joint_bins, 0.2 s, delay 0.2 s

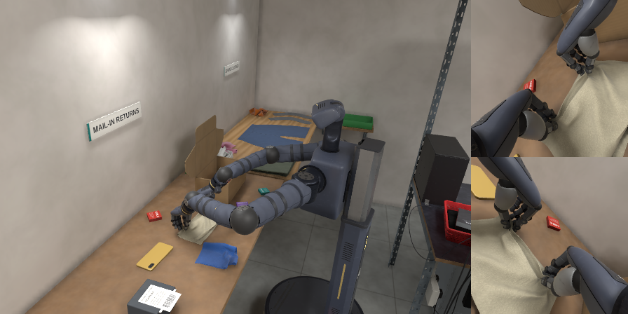R joints 79 -17 -90 59 49 -65 57, 549 251 827, 0 0 -100, 89 46 0, 0, tips 18 41 124, 23 53 126, 8 49 126, -12 47 122, -28 49 109. L joints 93 79 -106 101 86 -40 3, 536 399 830, 1 -1 -100, -94 34 -1, 0, tips 16 -38 125, 23 -53 127, 4 -51 126, -12 -47 122, -28 -49 110. Torso joints 595. Base. Camera -299 1369 1742, 47 -78 -41, -85 -52 3

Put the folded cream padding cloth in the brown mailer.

128 128 128 128 128 128 128 23 125 98 137 130 151 133 128 146 131 127 145 129 128 142 129 128 128 128 128 128 128 128 0 128 128 128 128 128 128 128 128 128 128 128 128 128 128 128 128 128 128 128
